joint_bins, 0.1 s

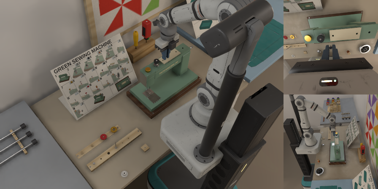R joints 0 -4 134 0 50 -5, 374 -1 1077, -1 1 -100, 7 -100 -1, 10. Torso joints 542. Base. Camera -358 694 2079, 49 -37 -79, -60 -80 0

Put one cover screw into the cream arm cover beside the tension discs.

129 132 127 128 125 127 0 128 128 128 128
